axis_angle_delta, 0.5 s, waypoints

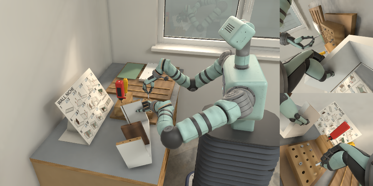R 524 -130 146, 0 0 -100, 94 33 0, 0, tips 12 33 104, 20 45 105, 5 46 104. L 547 50 137, 90 13 -41, -14 99 0, 11, tips 14 -24 104, 20 -48 106, 5 -47 106. Base. Camera 254 1094 912, 22 -82 -52, -97 -25 -2

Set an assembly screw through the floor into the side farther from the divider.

right position: -0.1 0.0 0.0; gripper: 0.0; thumb: 0.1 0.2 -0.1; index: 0.0 -0.1 -0.1; middle: 0.0 0.0 -0.1
left position: 3.1 0.5 0.1; rotation: -0.13 0.99 -0.01 12.6; gripper: 0.0; thumb: 0.5 -4.2 -2.5; index: -0.5 2.4 -1.4; middle: -0.2 2.2 -1.3
base: 0.0 0.0 0.0
